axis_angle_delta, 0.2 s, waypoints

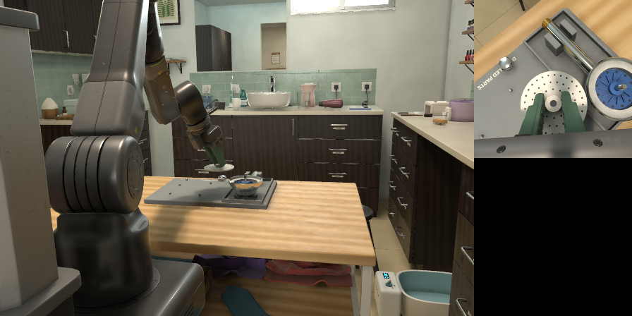R 669 -7 108, 40 -28 -87, -57 -82 0, 21. Base. Camera -459 -353 360, 95 24 -20, 24 -97 -2

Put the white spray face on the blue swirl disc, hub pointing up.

position: -2.1 -4.5 1.3; rotation: -0.05 0.03 -1.00 5.3; gripper: 1.5
base: 0.0 0.0 0.0
